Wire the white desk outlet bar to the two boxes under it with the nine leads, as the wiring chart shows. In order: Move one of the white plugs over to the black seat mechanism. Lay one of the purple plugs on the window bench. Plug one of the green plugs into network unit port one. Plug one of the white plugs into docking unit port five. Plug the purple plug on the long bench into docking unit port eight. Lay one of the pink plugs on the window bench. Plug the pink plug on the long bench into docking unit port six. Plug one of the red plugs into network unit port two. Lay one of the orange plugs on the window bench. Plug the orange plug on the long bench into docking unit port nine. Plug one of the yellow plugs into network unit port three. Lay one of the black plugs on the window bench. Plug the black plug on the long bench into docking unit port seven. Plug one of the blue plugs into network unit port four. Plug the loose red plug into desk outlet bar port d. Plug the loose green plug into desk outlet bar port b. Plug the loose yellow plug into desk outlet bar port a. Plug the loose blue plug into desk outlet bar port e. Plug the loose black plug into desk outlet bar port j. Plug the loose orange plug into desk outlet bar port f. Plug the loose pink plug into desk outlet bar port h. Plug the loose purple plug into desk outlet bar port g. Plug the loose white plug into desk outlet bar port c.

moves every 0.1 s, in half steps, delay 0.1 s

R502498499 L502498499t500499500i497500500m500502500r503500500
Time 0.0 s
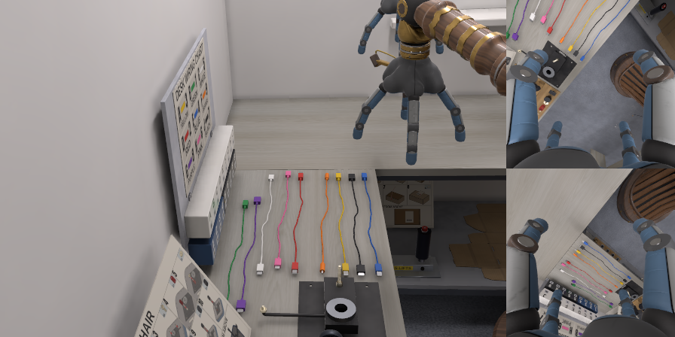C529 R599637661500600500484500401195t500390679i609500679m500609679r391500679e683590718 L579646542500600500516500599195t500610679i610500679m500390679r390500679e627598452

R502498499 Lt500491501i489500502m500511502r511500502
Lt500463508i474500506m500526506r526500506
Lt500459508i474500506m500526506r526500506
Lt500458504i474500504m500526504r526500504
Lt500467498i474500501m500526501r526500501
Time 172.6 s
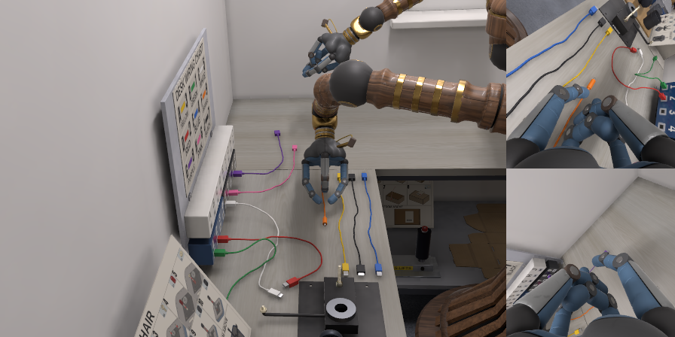C529 R537680742423563506563578495000t500526637i517500678m500475596r483500679e688597752 L540728607493568427494426433000t500475638i517499679m500525597r483500679e553626569

hold
hold
hold
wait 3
R501498496
R501498494 L501500496
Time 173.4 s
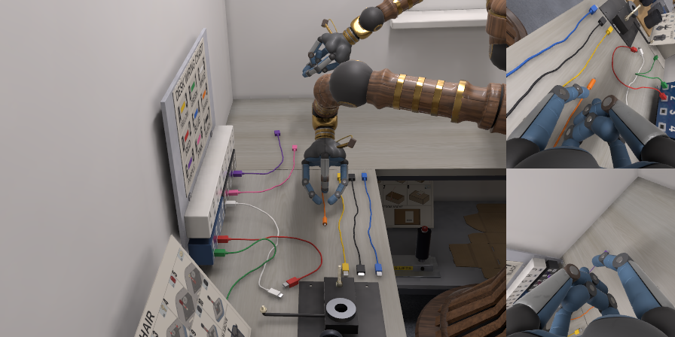C529 R537680742423563506563578494000t500526637i517500678m500475596r483500679e688597752 L540728607493568427493427432000t500475638i517499679m500525597r483500679e553626569

hold
hold
hold
Li503501500r497500500
hold
hold
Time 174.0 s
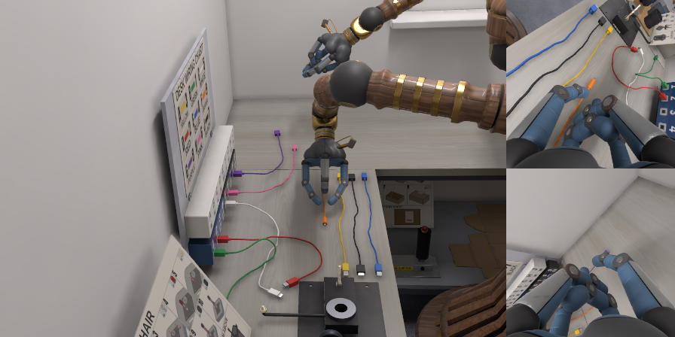C529 R537680742423563506563578494000t500526638i517500678m500474596r483500679e688597753 L540728607493568427493427432000t500475638i519500679m500526596r481500679e553626569

Li501500500
hold
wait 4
L500510484506500499500
L500522473513498499500
L499528471513498499500
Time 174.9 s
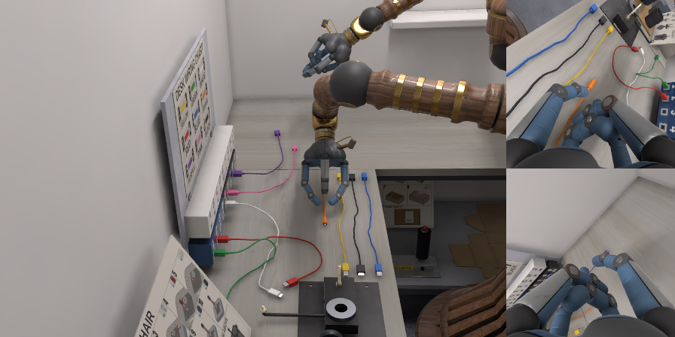C529 R537680742423563506563578494000t500526638i517500678m500474596r483500679e688597753 L539730605493570429493429430000t500475638i519500679m500526597r480500679e551626564

R501496496 L500530475511498498500
L500524482e496506485
L499518485502500500500
L500516492
L501520494
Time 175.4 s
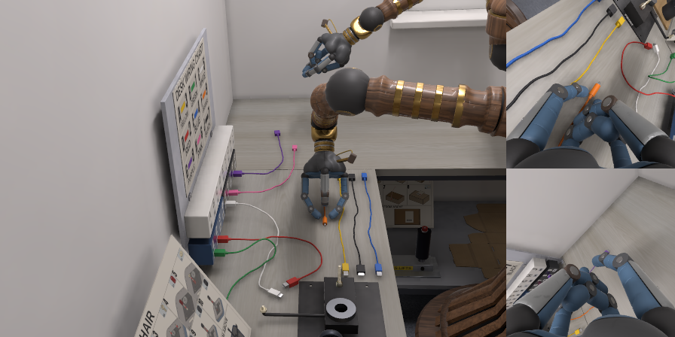C529 R537680742423563506563578494000t500526638i517500678m500475596r483500679e688597752 L539737601494574433494433426000t500475638i519502679m500525597r481502679e549628560

L501518494i502496501r498496501
Li504490502r496490502
L501512494i507485503r494484503
Li509482504r492482504
Rm500501514 Li489486499r511486499
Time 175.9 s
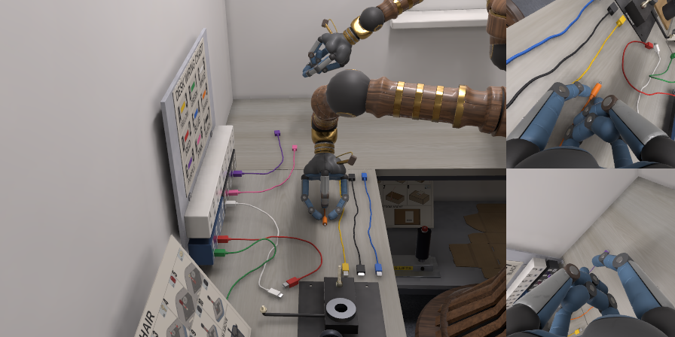C529 R537680742423563506563578494000t500526638i517500678m500474596r483500679e688597753 L539738601494574433494432427000t500475638i518504677m500525597r483504677e550629560

Li480491489r522490486
hold
hold
hold
hold
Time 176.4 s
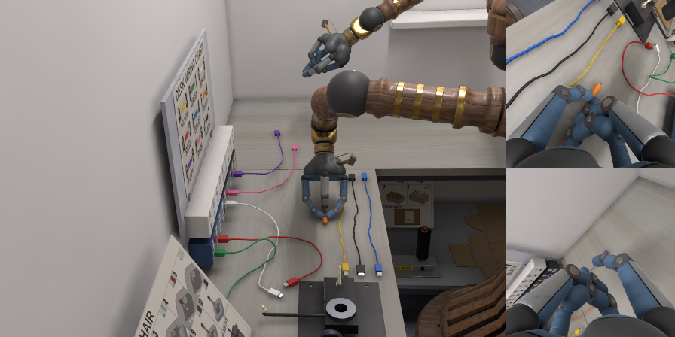C529 R537680742423563506563578494000t500526638i517500678m500475596r483500679e688597752 L539738600494574433494432427000t500475638i510503674m500525597r491502673e549629560

hold
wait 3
L501508494
L502502492
L501496488
L501488486i487495492r515494490
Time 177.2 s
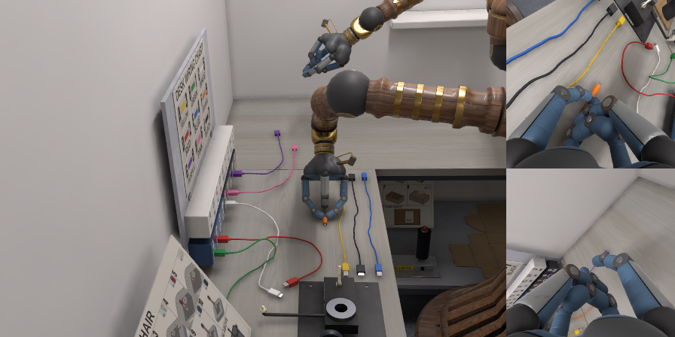C529 R537680742423563506563578494000t500526638i517500678m500475596r483500679e688597752 L539737599494574433494433426000t500475638i510498674m500526597r491498673e549628559

L500484490502502500500i487498492r515498490
L500476500502504500500r516500489
L496458516500508500500i485500491r517499488e507472514
L494446525500512500500i484498490r518497487
L494452525500510500500i484498490r518497486
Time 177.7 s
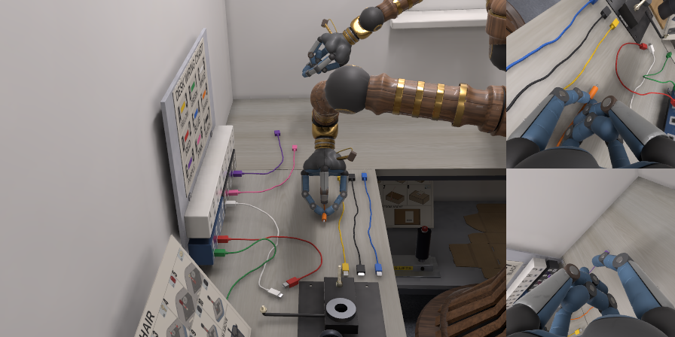C529 R537680742423563506563578495000t500526638i517500678m500474595r483500679e688597753 L538730601491575434490433426000t500475638i510494674m500525597r491494673e550621559

L496468517500508500500i484498490r519498486
L496482507
hold
hold
hold
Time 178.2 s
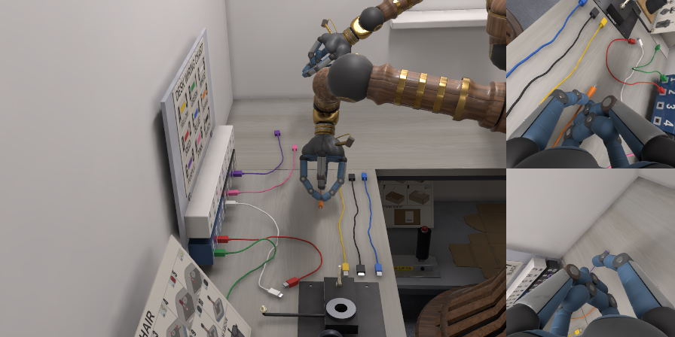C529 R537680742423563506563578494000t500526638i517500678m500475596r483500679e688597753 L536724604488575435487433427000t500475638i509491674m500525597r495491671e550619560

hold
Li509509505r488509508
hold
hold
hold
Lr498501501
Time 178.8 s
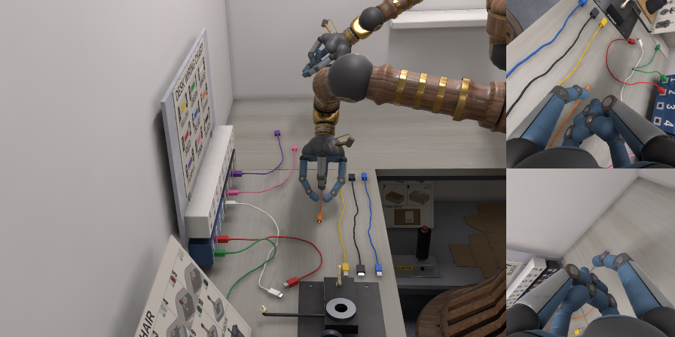C529 R537680742423563506563578494000t500526637i517500678m500475596r483500679e688597753 L536724604488575434487433427000t500475638i517499678m500525597r484499678e550619560

hold
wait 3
L502498509498500500500
L505498524498500501500
L506498545496500501500e515518557
L508496562493500502500e523524576
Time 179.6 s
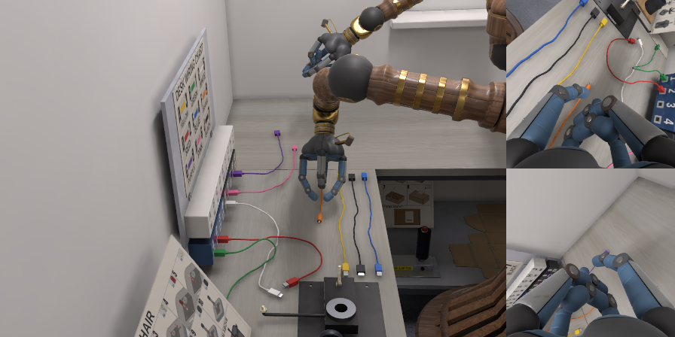C529 R537680742423563506563578494000t500526637i517500678m500475596r483500679e688597753 L537724608488574433487432428000t500475638i517500679m500525597r483500678e552621566

L508496570491500502500e529530583
L508496568491500502500e532532580
L505496548m500499514
L504498528498502501500
L502498511
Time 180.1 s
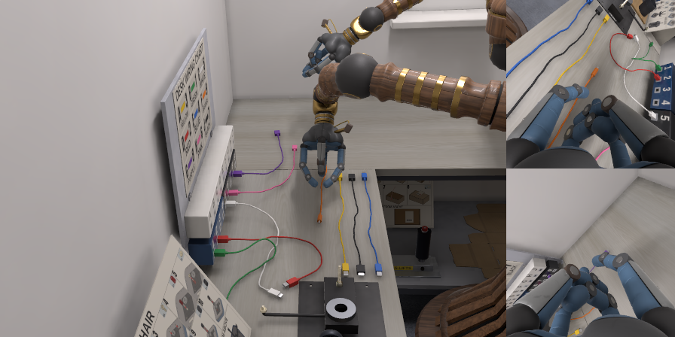C529 R537680742423563506563578494000t500526638i517500678m500475596r483500679e688597753 L538723624488569428488427432000t500475638i517500679m500525597r483500678e558627582

hold
hold
L502498499
hold
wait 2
L500502484
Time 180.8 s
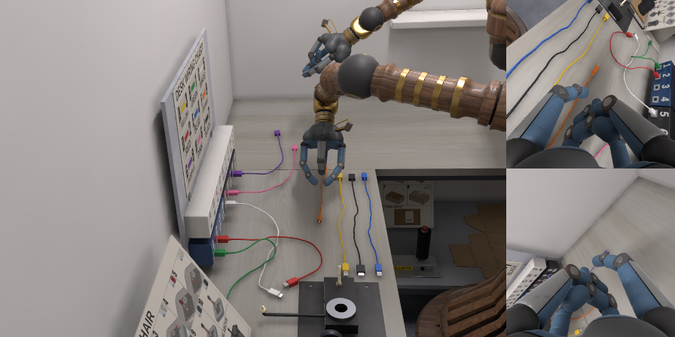C529 R537680742423563506563578494000t500526637i517500678m500475596r483500679e688597753 L538723625487569428488427433000t500474638i517500679m500526596r483500678e559627583

L497508468500498500500
L494516447e484502471
L496520433500498500500e481498460
L496516441500498500500e484500465
L499510461500498500500
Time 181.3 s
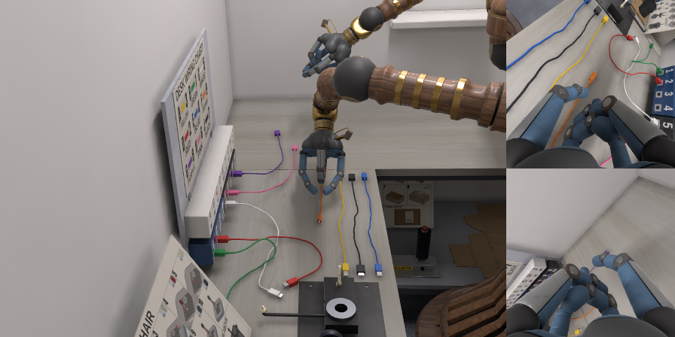C529 R537680742423563506563578494000t500526638i517500678m500474595r483500679e688597753 L537727614488568428489427433000t500475638i517500679m500525597r483500678e554626573

L500504482
hold
hold
hold
hold
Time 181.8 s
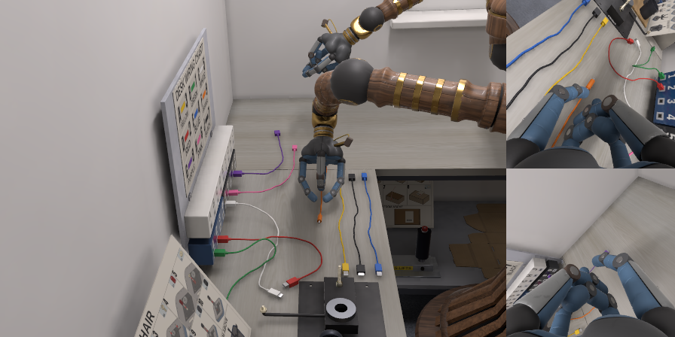C529 R537680742423563506563578494000t500526638i517500678m500475596r483500679e688597753 L537728610488568428489427433000t500475637i517500679m500525597r483500678e554626572

hold
hold
Li503500500r497500500
hold
hold
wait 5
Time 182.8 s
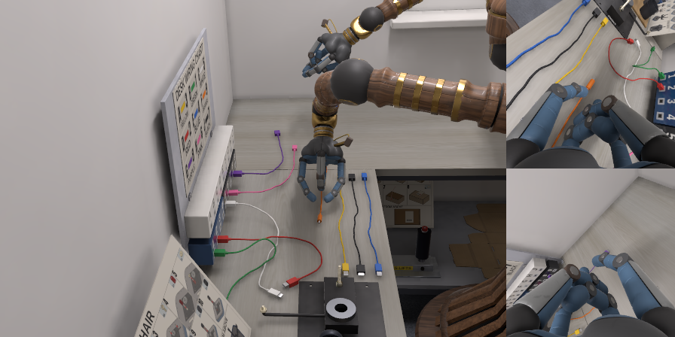C529 R537680742423563506563578494000t500526638i517500678m500474595r483500679e688597753 L537728610488568428489427433000t500475638i520500679m500525597r480500678e554626572

hold
L502512484506500499500
L500524473511500498500
L498530473513500499500
L501530478511500498500
L500524482
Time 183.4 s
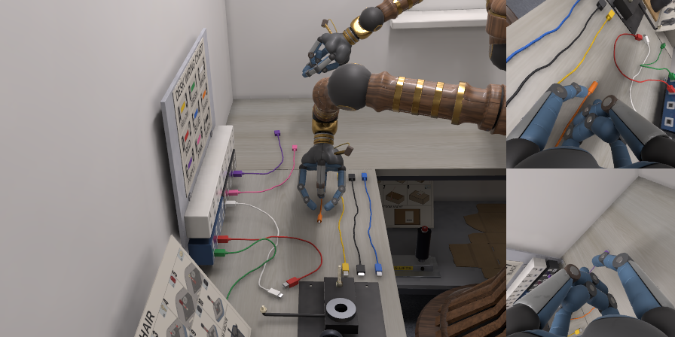C529 R537680742423563506563578495000t500526637i517500678m500475596r483500679e688597753 L536734606489574433488432427000t500474638i520500679m500526596r480500678e551627564

L499518485m500499514e499508498
L500518492
L501518496r500500501
L501518496i501496502r499497502
L501514494i502491503r497492503
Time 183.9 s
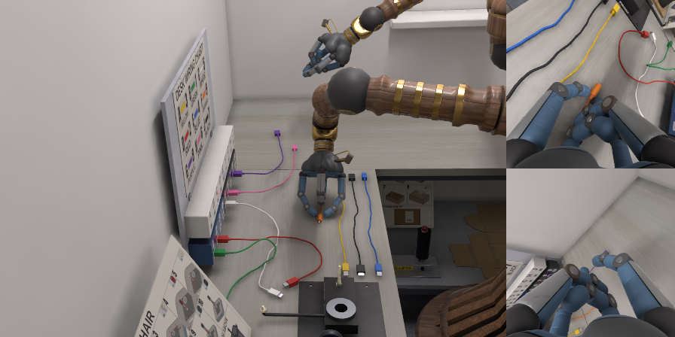C529 R538680742423563506563578494000t500526638i517500678m500474595r483500679e688597753 L536738605489574433488432427000t500475638i518505677m500525596r482505678e550629564

Li504486504r495486504
Li506482504r493482504
Li489486498r511486498
Li478490486r522490486
hold
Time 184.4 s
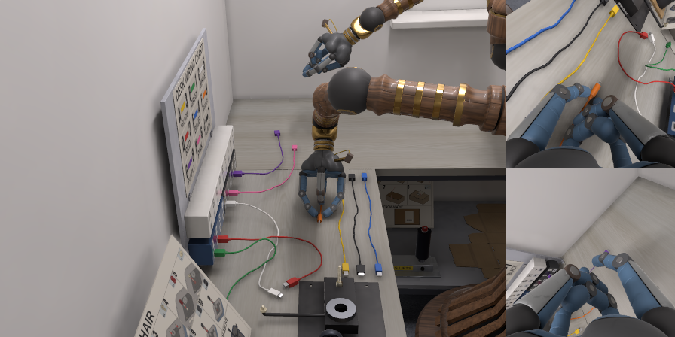C529 R537680742423563506563578494000t500526637i517500678m500475596r483500679e688597753 L536737604489573433488432428000t500474638i509502676m500526596r490502676e550629564

Li485491488
hold
hold
hold
hold
hold
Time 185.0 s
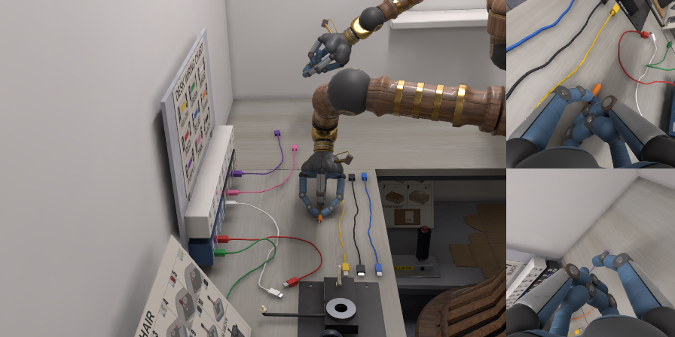C529 R537680742423563506563578494000t500526637i517500678m500475596r483500679e688597753 L536738604489573433488432427000t500475638i509502674m500525596r490502674e550629563

hold
hold
L501508494
L502504492
L501496488
L499490485
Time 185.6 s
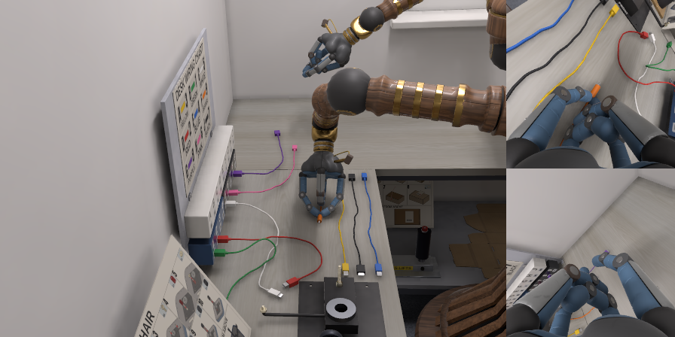C529 R537680742423563506563578494000t500526638i517500678m500474595r483500679e688597753 L536737603489574433488432427000t500474638i509497674m500525596r490498674e550628562

L500484490502502499500
L500476500500504500500i484498489r515499490
L497458514500508500500i483498488r516499489e507474514
L494446525500512500500i482497487r517498487e510466519
L494452523500510500500i481497486r518497487e508474516
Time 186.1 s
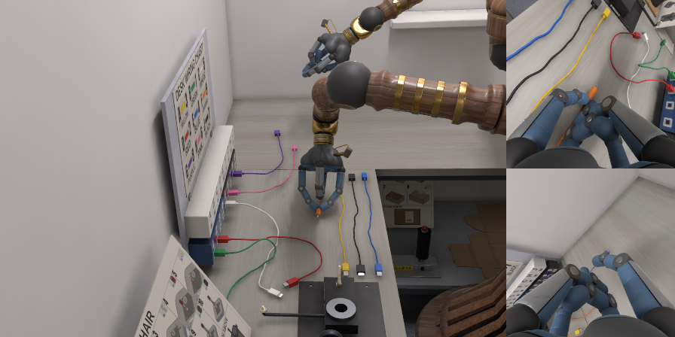C529 R537680742423563506563578494000t500526637i517500678m500475596r483500679e688597753 L534728605485574435483433428000t500474638i509491674m500525597r490491674e551621562

L498468516500506500500i481498486
L499482506i480499485r518501487
hold
hold
L502500499
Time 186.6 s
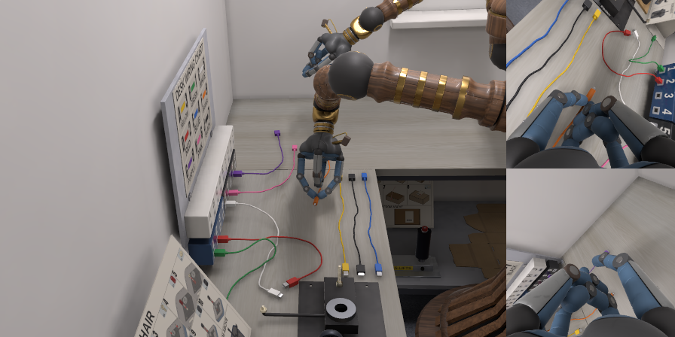C529 R537680742423563506563578494000t500526637i517500678m500474595r483500679e688597753 L534724607483574435481433428000t500474638i509488674m500525597r490488674e551619563

hold
hold
L497498505500506500500
L492498515500514500500
L485496527500522500500
L476496539502530500500
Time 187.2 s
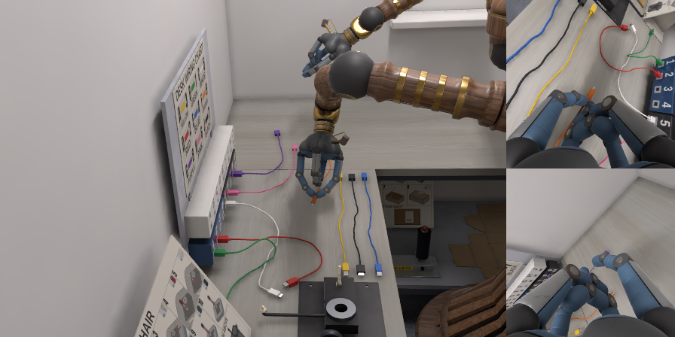C529 R537680742423563506563578494000t500526637i517500678m500475596r483500679e688597753 L531724611477574437474433430000t500475637i509488674m500525597r490488674e552619565

L472494547502536500500e512492528
L472494547502538500500e512492528
L470494548502538500500e511492523
L470494548502538500500
L470492546502540500500
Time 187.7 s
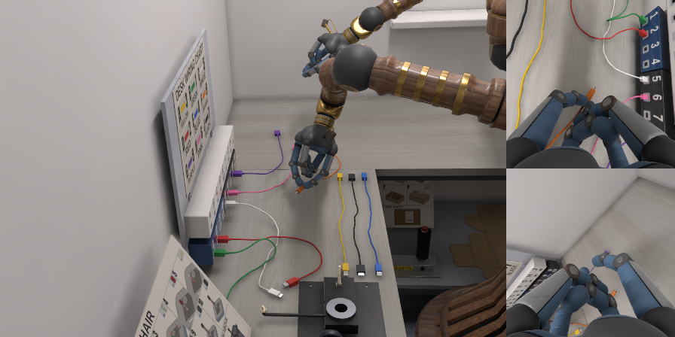C529 R537680742423563506563578494000t500526637i517500678m500475596r483500679e688597752 L521723627456575450450434445000t500474638i509488674m500525596r490488674e555616571

L470494546502540500500
L470494546502538500500
L468494546502538500500e504496509
L468494546502540500500
L468494546502540500500e491518487
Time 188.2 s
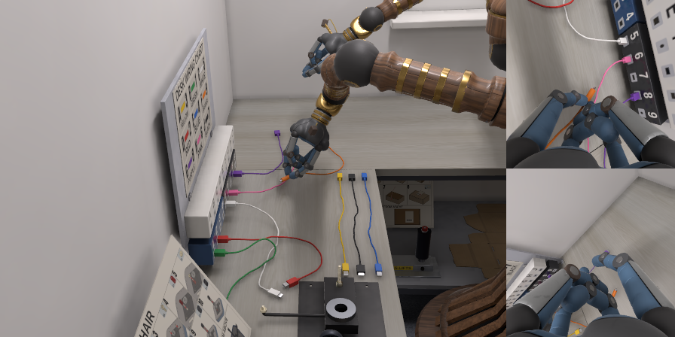C529 R537680742423563506563578494000t500526637i517500678m500474595r483500679e688597753 L513721639443575467434434464000t500474638i509488674m500525596r490488674e556614572

L468494546502540500500e488524483
L467496543502538500500
L466494545502538500500
L466494545502540500500
L465494543502538500500
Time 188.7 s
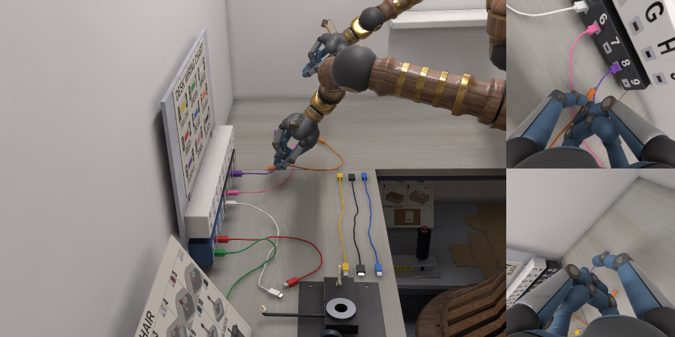C529 R537680742423563506563578494000t500526637i517500678m500475596r483500679e688597752 L503720654435576490425435490000t500475637i509488674m500525597r490488674e554617569

L461498540502536500500e496506493
L457506533502528500500e497514497
L454514522502518499500e496524499
L454520509502510499500
L458518502
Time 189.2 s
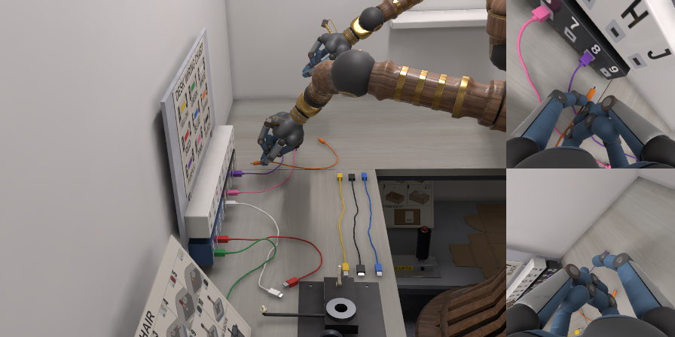C529 R537680742423563506563578494000t500526638i517500678m500474595r483500679e688597752 L491723663435576504424435506000t500474638i509488674m500525596r490488674e553621568

L471514499
L484508498
L492502498
hold
hold
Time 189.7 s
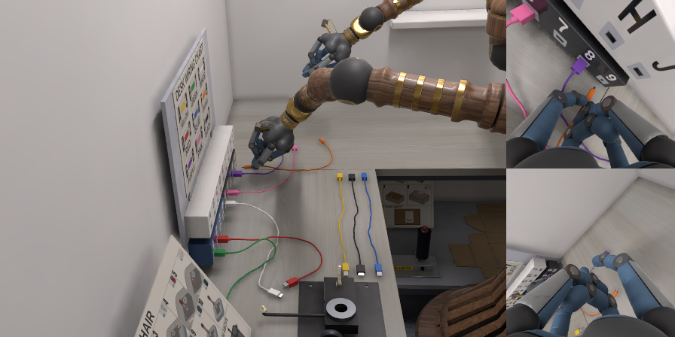C529 R537680742423563506563578494000t500526637i517500678m500475596r483500679e688597752 L486726663435576505424435506000t500474638i509488674m500525596r490488674e553624568

hold
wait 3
L500496498500500508500
L498494500501500515500
L496492499503498515500
L496492499503498515500e501514504
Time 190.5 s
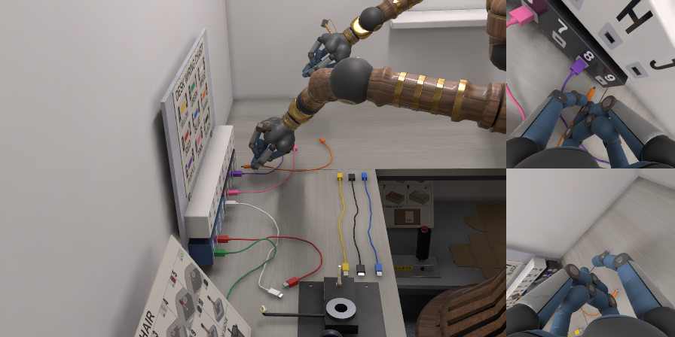C529 R537680742423563506563578494000t500526637i517500678m500475596r483500679e688597752 L486725663430572505429430506000t500474638i509488674m500525596r490488674e553624569

hold
L500498498
hold
hold
hold
hold
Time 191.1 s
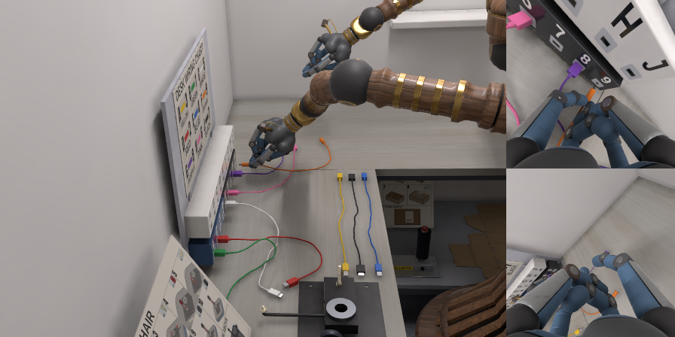C529 R537680742423563506563578494000t500526638i517500678m500474595r483500679e688597753 L485724663427568505432427505000t500474638i509488674m500525596r490488674e553625569

hold
hold
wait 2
L492498498
L484498498
L482498498
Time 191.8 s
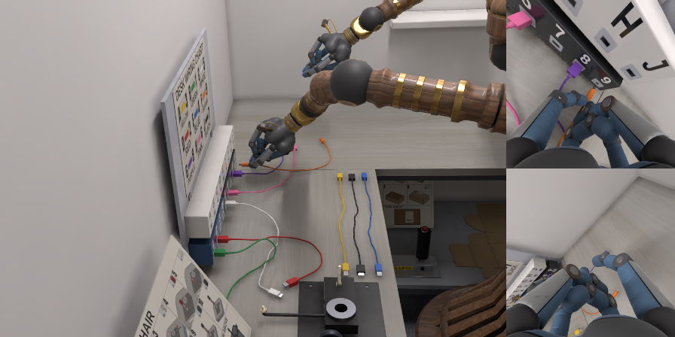C529 R537680742423563506563578494000t500526637i517500678m500474595r483500679e688597752 L483724663427568505432427505000t500474638i509488674m500525596r490488674e553626569

L484496498
L488496499
L492496498
L494498499
L495498497
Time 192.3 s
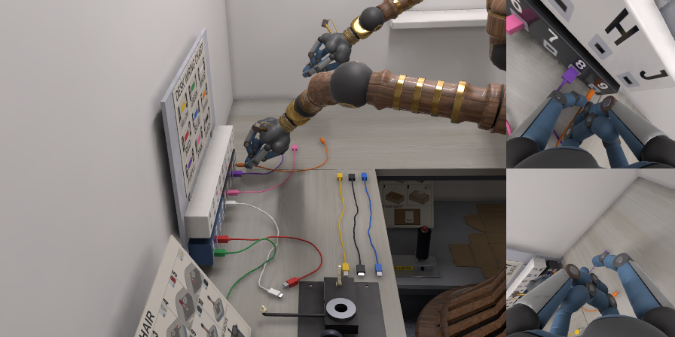C529 R537680742423563506563578494000t500526637i517500678m500475596r483500679e688597753 L481724664427568505432427505000t500475637i509486673m500525596r490486673e553627569

hold
hold
hold
hold
L492496498
L490496498
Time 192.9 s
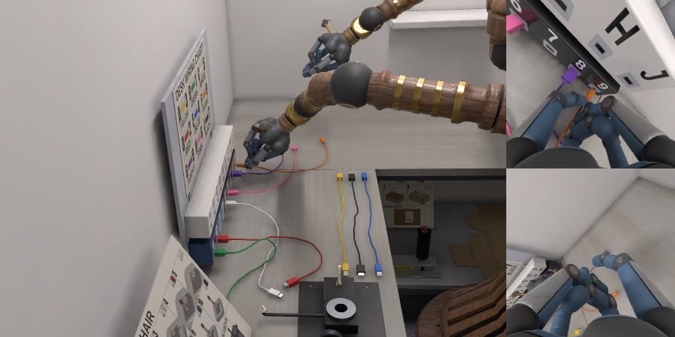C529 R537680742423563506563578494000t500526637i517500678m500474595r483500679e688597753 L481724664427568505432427505000t500475637i509485673m500525596r490485673e553627569

hold
hold
hold
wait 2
Li503501498r496501499
Li511500500r489500500
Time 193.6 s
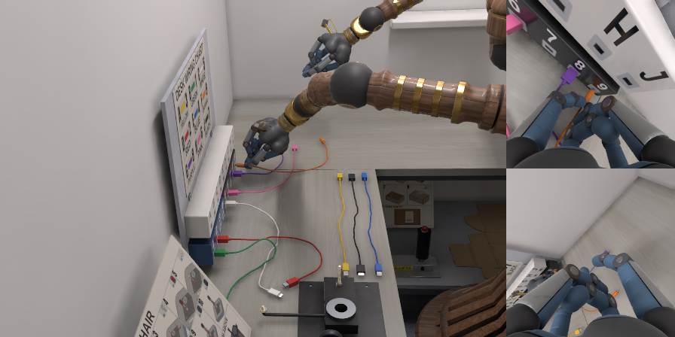C529 R537680742423563506563578494000t500526637i517500678m500474595r483500679e688597753 L480724664427568505432427505000t500475637i509484673m500525596r490484673e553627569

hold
Li514500503r487501502
Li504507504r496507504
Li497511503r503511503
Li493512502r508511502
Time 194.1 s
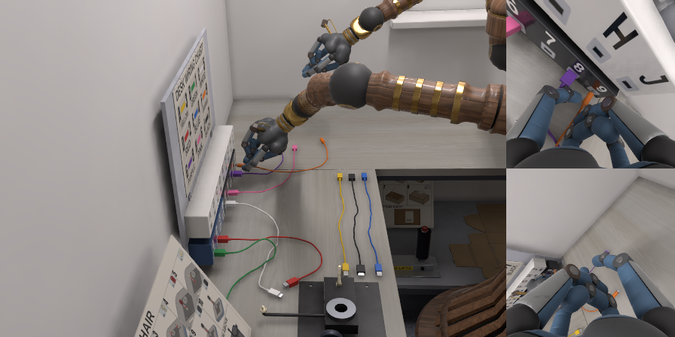C529 R537680742423563506563578494000t500526637i517500678m500475595r483500679e688597752 L479724664427568505432427505000t500474638i522488675m500526596r477489675e553627569

Li495508502r505508502
Li499505502m500499514r501504502
Lr500502502
Lr500501501
Li500501501
Lr500501500
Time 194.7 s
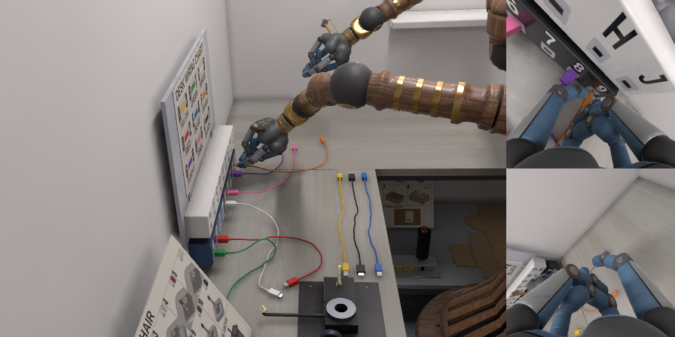C529 R537680742423563506563578494000t500526637i517500678m500474595r483500679e688597752 L479724664427568505432427505000t500474637i518500679m500525596r483499679e553627569

L507502498500502498500
L511506497
L518510494500500498500
L522514495499500496500
L519512496
L515508497500500498500
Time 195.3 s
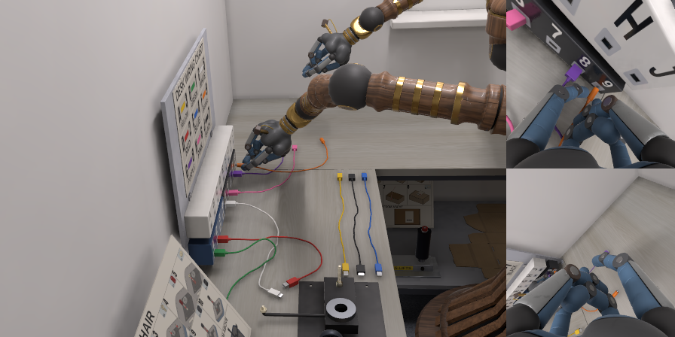C529 R537680742423563506563578494000t500526637i517500678m500475595r483500679e688597752 L483727663429570506430428506000t500474637i518500679m500526596r483500679e552628569

hold
hold
hold
Li478500487r521500487
Li478500486r522500486
Li479500485r521500485
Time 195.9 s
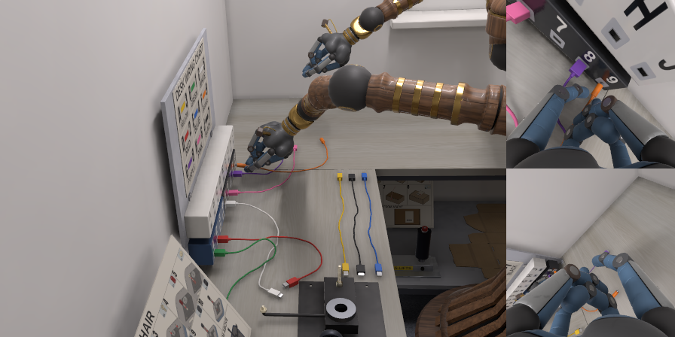C529 R537680742423563506563578494000t500526637i517500678m500475595r483500679e688597753 L484728663429570506430429506000t500474638i510500675m500526596r490500675e552628568

Li479500485r521500485
L503498497
hold
hold
hold
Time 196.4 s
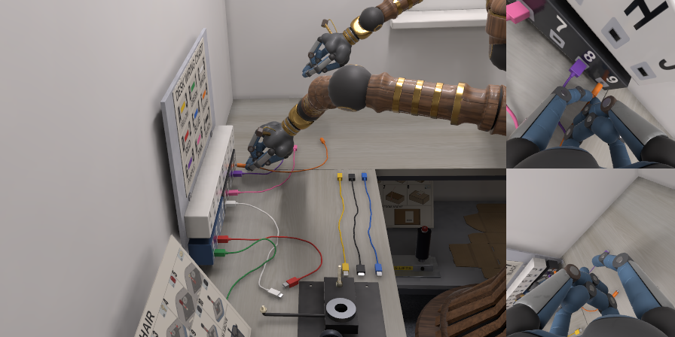C529 R537680742423563506563578494000t500526637i517500678m500474595r483500679e688597753 L484728663429570506430429506000t500474637i509501675m500525596r490500674e552628568

hold
L500494498
L498492500
L494494499e503502511
L490496500500500500500
L484496498
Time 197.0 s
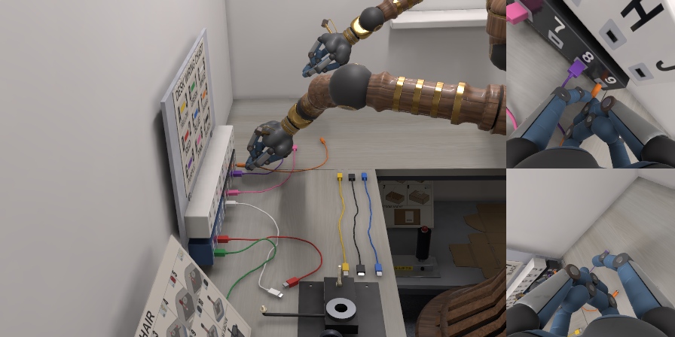C529 R537680742423563506563578494000t500526637i517500678m500475595r483500679e688597752 L483728664429571506430429506000t500474637i509498675m500525596r490498674e552628569

L480496497
L480496497
L481496495
L483496496i479507486
L483494496
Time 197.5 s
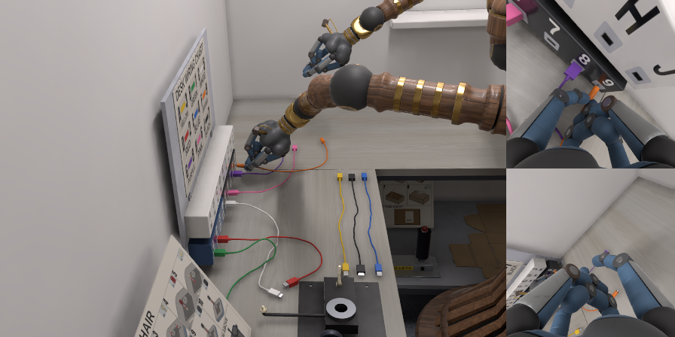C529 R538680742423563506563578494000t500526637i517500678m500474595r483500679e688597753 L482727664430571506429430506000t500474637i509493674m500525596r490494674e553629569

L485492494
L485492494
hold
L485496494
hold
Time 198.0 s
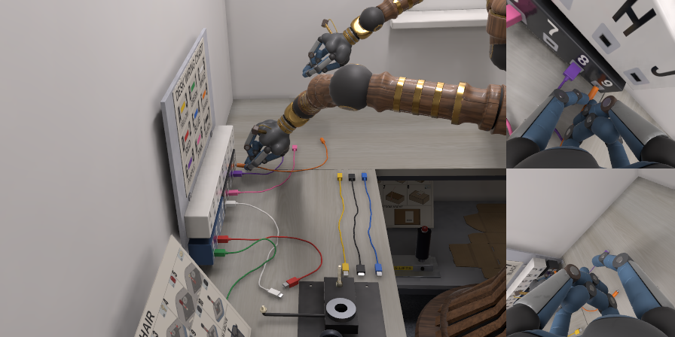C529 R537680742423563506563578494000t500526637i517500678m500474595r483500679e688597753 L482727664430571506429430506000t500474638i509491674m500525596r490493674e552629569

hold
hold
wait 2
L485494492
L484490490
L482488489
